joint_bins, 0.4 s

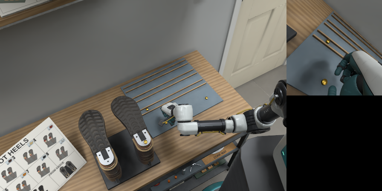R joints -4 16 101 -17 -81 67, 383 -406 818, 0 0 -100, 45 -89 0, 13, tips 17 27 107, 17 67 108, 6 44 74, -10 41 66, -22 39 59. Torso joints 401. Base. Camera 442 268 1956, 4 -59 -81, -100 3 -7

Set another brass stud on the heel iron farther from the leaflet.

133 122 110 122 142 130 34 128 128 128 128 128 128 128 128 128 128 128 128 128 128 128 128 128 128 128
